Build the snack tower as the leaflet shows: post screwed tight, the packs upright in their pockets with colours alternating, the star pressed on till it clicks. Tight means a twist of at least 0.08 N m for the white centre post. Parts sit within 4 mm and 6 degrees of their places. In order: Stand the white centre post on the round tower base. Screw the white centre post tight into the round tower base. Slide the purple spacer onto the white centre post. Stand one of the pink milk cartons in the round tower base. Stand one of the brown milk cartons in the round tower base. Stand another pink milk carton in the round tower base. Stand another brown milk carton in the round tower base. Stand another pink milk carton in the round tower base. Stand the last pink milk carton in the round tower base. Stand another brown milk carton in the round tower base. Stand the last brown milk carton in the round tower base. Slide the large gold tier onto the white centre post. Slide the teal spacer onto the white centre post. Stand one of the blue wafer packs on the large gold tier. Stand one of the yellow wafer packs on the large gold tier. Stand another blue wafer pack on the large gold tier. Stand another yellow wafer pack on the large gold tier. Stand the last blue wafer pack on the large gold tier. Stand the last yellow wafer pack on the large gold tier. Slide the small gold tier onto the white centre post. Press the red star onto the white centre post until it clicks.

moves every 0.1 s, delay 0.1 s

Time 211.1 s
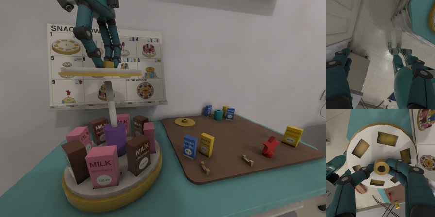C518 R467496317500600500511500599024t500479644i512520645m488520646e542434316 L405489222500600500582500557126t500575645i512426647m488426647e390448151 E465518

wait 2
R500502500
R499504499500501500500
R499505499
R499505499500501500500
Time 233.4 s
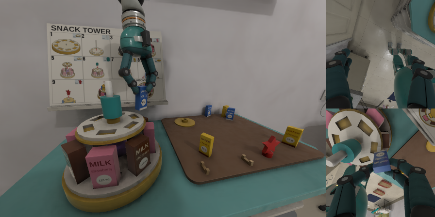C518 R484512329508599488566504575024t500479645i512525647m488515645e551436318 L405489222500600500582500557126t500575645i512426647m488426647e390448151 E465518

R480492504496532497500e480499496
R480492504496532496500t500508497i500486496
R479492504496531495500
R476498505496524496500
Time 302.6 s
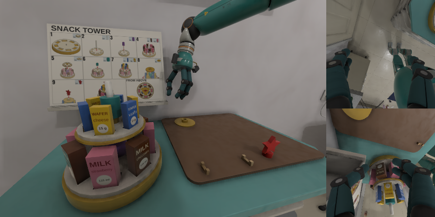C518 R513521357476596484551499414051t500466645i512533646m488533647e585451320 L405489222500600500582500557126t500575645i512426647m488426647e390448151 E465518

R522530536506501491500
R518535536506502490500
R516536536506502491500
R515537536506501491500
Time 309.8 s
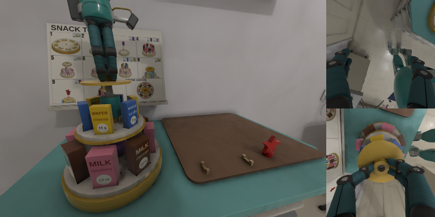C518 R467503318500600499548499412025t500479645i512521646m488520646e541435316 L405489222500600500582500557126t500575645i512426647m488426647e390448151 E465518

R500502500
hold
hold
R500501500
R500509500
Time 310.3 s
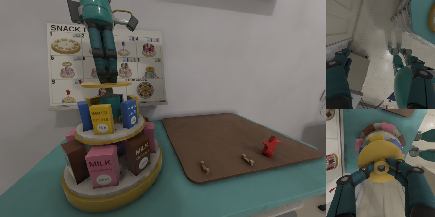C518 R467504318500600500548499412025t500479645i512521646m488520646e541436317 L405489222500600500582500557126t500575645i512426647m488426647e390448151 E465518

R500517500e498503501
R500517499
R500512499t500507498i500494498m500495498
R501507500t500502500i500498500m500498500
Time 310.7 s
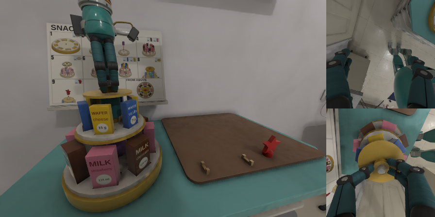C518 R467510318500600499548499412025t500479645i512521646m488520646e540437317 L405489222500600500582500557126t500575645i512426647m488426647e390448151 E465518

Rt500499500i500501500m500501500
R500501500t500498500i500502500m500502500
Rt500497500i500503500m500504500
Rt500496500i500504500m500505500
Rt500490500i500510500m500510500
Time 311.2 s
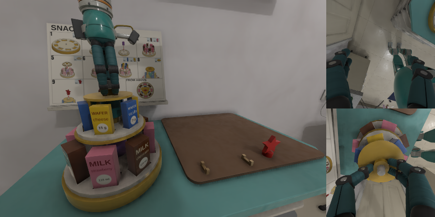C518 R467511318500600500548500412029t500476645i512523646m488523646e540438317 L405489222500600500582500557126t500575645i512426647m488426647e390448151 E465518

Rt500489500i500511500m500511500
Rt500489501i500510501m500510501
Rm500507501
R501499500t500497501i500503501m500503501
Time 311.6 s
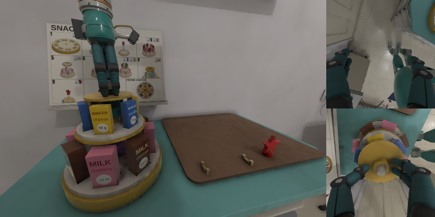C518 R467511318500600500548500412050t500465645i512533646m488533646e540438317 L405489222500600500582500557126t500575645i512426647m488426647e390448151 E465518

R507491500t500505500i500496500m500496500
R515483501t500511499i500492499m500492499
R531487502500502500500t500513497i500490498m500490498
R547498501500503500500t500502500i500497500m500498500
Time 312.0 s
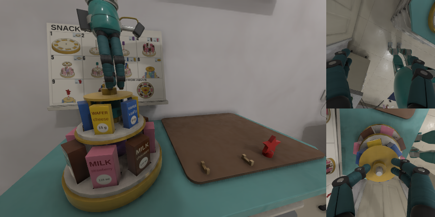C518 R472506318500600500547500412041t500471645i512529646m488529646e544436317 L405489222500600500582500557126t500575645i512426647m488426647e390448151 E465518

R554504502500504500500t500503501i500496501m500497501
R554505502500505500500i500497501m500497501
R554505502500505499500i500496500m500496500
R553505502500504499500t500501500i500499500m500499500e551503492
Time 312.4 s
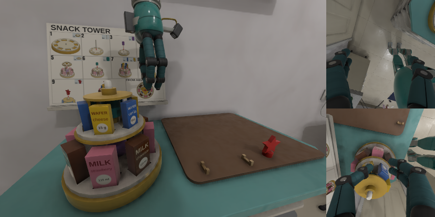C518 R495508319499600500541500409032t500476645i512524647m488525647e566435318 L405489222500600500582500557126t500575645i512426647m488426647e390448151 E465518

R553505501499504499500t500505499i500496499m500496499e551506489
R553505501499504499500t500502500i500497500m500497500e552509485
R554505502500504499500t500503499i500497499e552510481
R554505502500504500500t500499501i500499501
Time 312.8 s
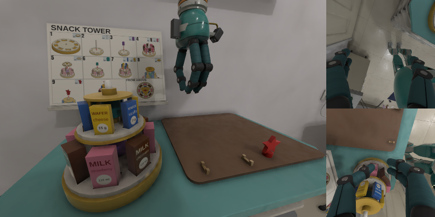C518 R519510320500600500535500406026t500479645i512521646m488522646e589438313 L405489222500600500582500557126t500575645i512426647m488426647e390448151 E465518

R553505502500505500500
R553506502500505499500
R553505501499504499500
R554505501499504499500
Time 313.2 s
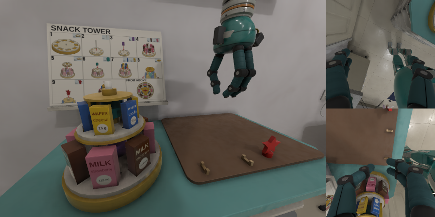C518 R542513320500600500529500404026t500478646i512521647m488521646e612446301 L405489222500600500582500557126t500575645i512426647m488426647e390448151 E465518

R554505502500504499500i500500499
R553506502500504499500e532523460
R552509502500504499500e527523460
R550514502500503499500e521520462
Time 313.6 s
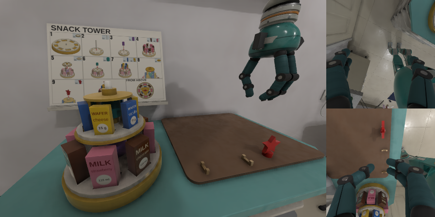C518 R566515321500600499523499403026t500478646i512520646m488521646e628455284 L405489222500600500582500557126t500575645i512426647m488426647e390448151 E465518

R542523501
R531531501
R519537501
R510540500e501500498
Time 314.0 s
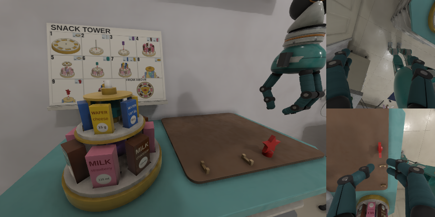C518 R583526322500600499521499402026t500478646i512521646m488521646e635461270 L405488222500600500582500557126t500575645i512426647m488426647e390448151 E465518

R504537500e498494505
R501529500e496491509
R500517500e497494506
hold
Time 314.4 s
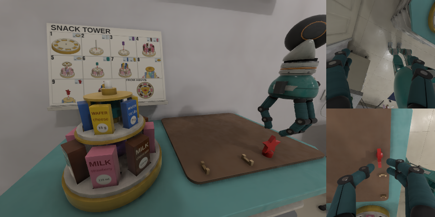C518 R585541322501600499521499402026t500478646i512521646m488521646e634459272 L405489222500600500582500557126t500575645i512426647m488426647e390448151 E465518

hold
hold
R501508501500501500500
R502517502t500504499i500497500m500496500e496491509
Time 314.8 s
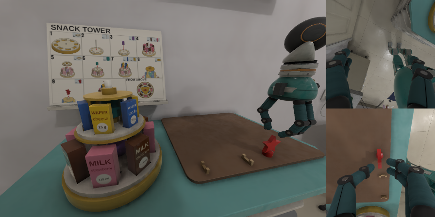C518 R584541322501600500521500402026t500478646i512521646m488521646e634458272 L405488222500600500582500557126t500575645i512426647m488426647e390448151 E465518

R502521502500501500500t500506498m500497499e494490512
R500520501t500503500m500497500e494492512
R500517500t500504499i500497499m500497499e494494511
R500512500t500510497i500493498m500492498e496496508
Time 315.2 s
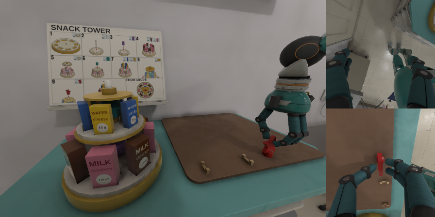C518 R585550323501600499520499402019t500482645i512518646m488518646e631455277 L405489222500600500582500557126t500575645i512426647m488426647e390448151 E465518

R500507500t500499501i500500501m500500501e498498505
Ri500502501m500502501e499499502
Rt500494502
Rt500503500i500497500m500497500
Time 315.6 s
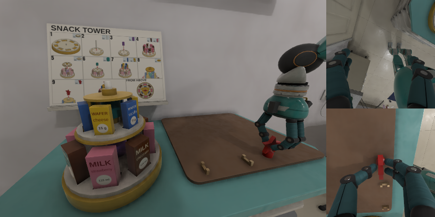C518 R585553323501600500519499402016t500483645i512517646m488516646e630454280 L405489222500600500582500557126t500575645i512426647m488426647e390448151 E465518

Rt500505500
Rt500505500i500496500m500496500
Rt500505500i500496500m500496500
Rt500505500i500496500m500496500
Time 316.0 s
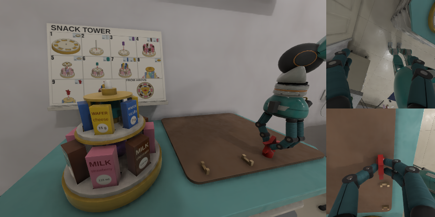C518 R585553323501600500520499402009t500487646i512513646m488513646e630454280 L405489222500600500582500557126t500575645i512426647m488426647e390448151 E465518

Rt500500499i500498500m500498500
Rt500509495i500494497m500494497
Rt500518491i500487494m500487494
R500498500t500525486i500482491m500482491
R500487500
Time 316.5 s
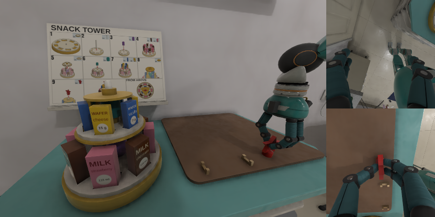C518 R585553323501600500520499402005t500489645i512511646m488511646e630454280 L405489222500600500582500557126t500575645i512426647m488426647e390448151 E465518

R499474500t500522488i500482492
R500464500m500482492
R499458500
R496456500e506504486
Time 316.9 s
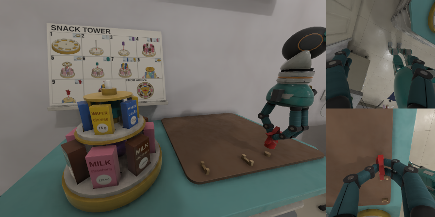C518 R585543323501600500520500402004t500490644i512511646m488511646e633454274 L405489222500600500582500557126t500575645i512426647m488426647e390448151 E465518

R491457500e503505494
R479461500e498501507
R466466500
R456473499
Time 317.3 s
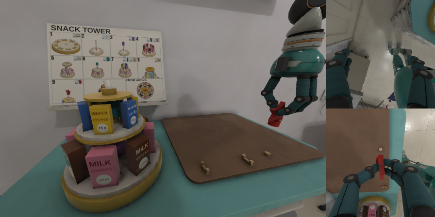C518 R580524322500600500520500402004t500490644i512511646m488511646e634455271 L405489222500600500582500557126t500575645i512426647m488426647e390448151 E465518

R450480498500501500500
R447483498
R447484498
R447484498500501501500
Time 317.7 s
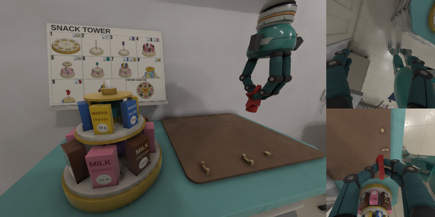C518 R559514321501600500519500402004t500490644i512511646m488511646e625451287 L405489222500600500582500557126t500575645i512426647m488426647e390448151 E465518

R447484498
R447484499e458485534
R447483498500501500500e455484531
R447483498e453485527
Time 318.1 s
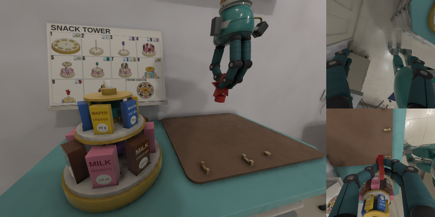C518 R536507320501600500518500402004t500490644i512511646m488511646e608445304 L405489222500600500582500557126t500575645i512426647m488426647e390448151 E465518

R447485498
R447484498500501501500
R447483498
R447483498
